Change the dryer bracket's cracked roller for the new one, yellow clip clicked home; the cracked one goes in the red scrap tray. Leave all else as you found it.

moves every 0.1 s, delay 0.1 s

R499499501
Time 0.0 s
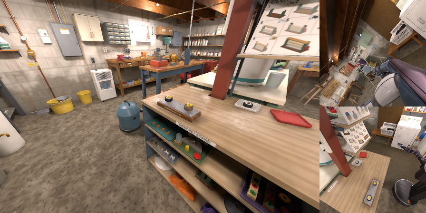C529 R636536238558489580581511442081t513490603i518589604m503590605r489590602l476588586e587571159 E557529

E492502
E471506
E440512
E408519
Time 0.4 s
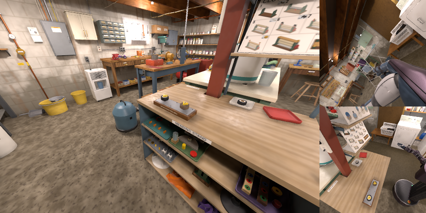C530 R635535247553489584585511448081t513490603i518589604m503590605r489590602l476588586e591571165 E554530

E380525
R499500500 E359529
E349531
E350530
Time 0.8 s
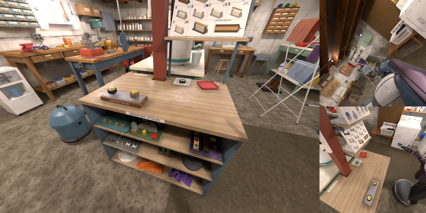C536 R609533314505489599599511496081t513490603i518589604m503590605r489590602l476588586e610568221 E524536

E363528
E385523
E417517
E452510
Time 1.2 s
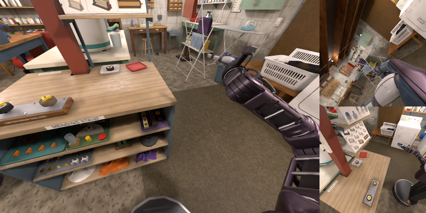C543 R544531364450489586585511551081t513490603i518589604m503590605r489590602l476588586e596566286 E491543

hold
hold
hold
hold
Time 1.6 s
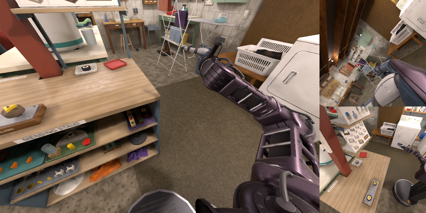C544 R529531369441489580579511560081t513490603i518589604m503590605r489590602l476588586e589566298 E485544

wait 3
Rr500498500
Ri501500500m501500500r500479500l501492504
Ri502500500r501454487l503466504
Rm502500500r502450465l506448486
Rr502468455l505457464
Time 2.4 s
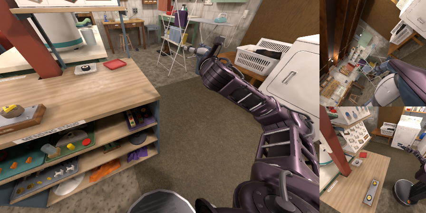C544 R529531369441489580579511560081t513490603i519589604m504590605r490555597l478565592e589566298 E485544

Rr501490469l503479463
Rr501499486l500497478
Rl500500492
R498500499r500500498l500501497
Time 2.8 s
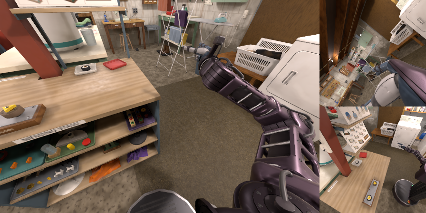C544 R529531369441489580579511560081t513489603i520589604m505590605r492534557l482532553e589566298 E485544

R491504500498497497500r500500499
R475513501494491492500
R453524499490483485500
R432534493487474479500e481501518
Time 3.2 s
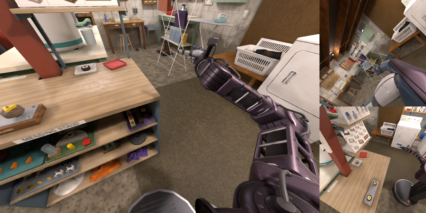C544 R522535369434498575574509566081t513489603i520589604m505590605r492534556l482533551e588566300 E485544

R414541482486465473500e474500523
R406542467489458470500e470496525
R405540451493452470500e466493525
R414536440497450472500e466490523
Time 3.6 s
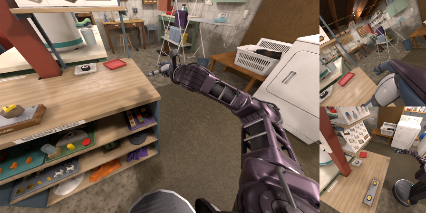C544 R486553358413538531534501594081t513489603i520589604m505590605r492534556l482533551e577566309 E485544

R429530436500452476500e467489520
R446523440502458481500e471488516
R463516452502467487500e478489511
R477510466501478492500e486492507
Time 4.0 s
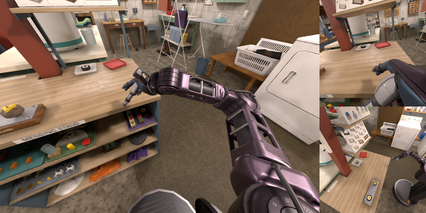C544 R460565332426565479472499596081t513489603i520589604m505590605r492534556l482533551e563563317 E485544

R489504483500489496500
R497501494500496499500
hold
hold
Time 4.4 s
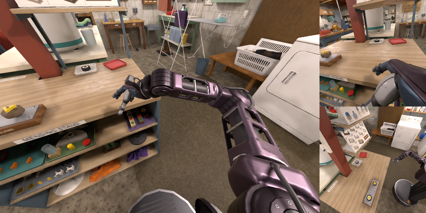C544 R456568326434568469458500591081t513489603i520589604m505590605r492534556l482533551e559561319 E485544

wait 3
R499499499
hold
hold
R499500498
R499498498
R499492499e500492500
R499483500e500483500
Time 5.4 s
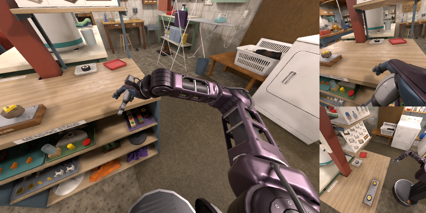C544 R456567326433568469458500591081t513489603i520589604m505590605r492534556l482533551e559561319 E485544

R499476499e500476500
R499471498e500474500
R499471499e500474500
R499474499e500475500
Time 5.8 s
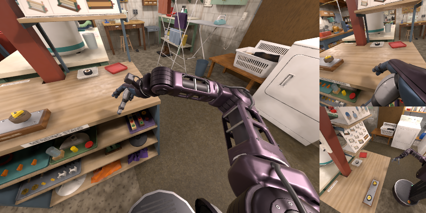C544 R456566326433568469458500591081t513489603i520589604m505590605r492534556l482533551e559561320 E485544

R499477499e501477500
R500478499e501479500
R500482499e500482499
R499484499e501483499
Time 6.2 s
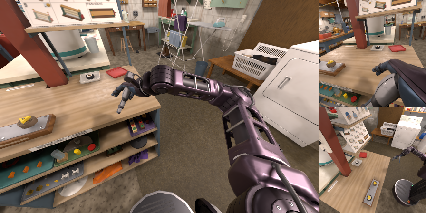C544 R456565326433568469458500591081t513489603i520589604m505590605r492534556l482533551e558560320 E485544

R499487499e501484499
R499493499
hold
hold
